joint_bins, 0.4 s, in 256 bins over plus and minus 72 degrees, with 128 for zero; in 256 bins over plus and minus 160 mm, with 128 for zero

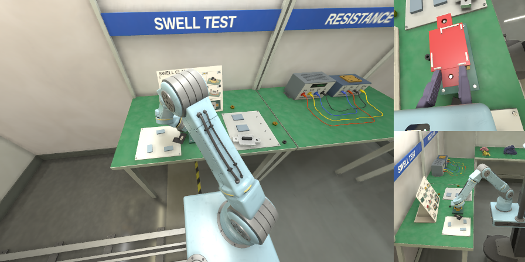R joints -35 42 -5 104 -65 85 -57, 495 118 75, -2 -77 -64, -100 2 0, 34. Torso joints 458. Base. Head -8 50. Camera 16 174 636, 64 -9 -76, -13 -99 0

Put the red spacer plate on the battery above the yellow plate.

129 133 129 129 129 123 134 89 128 128 128 128 128 128
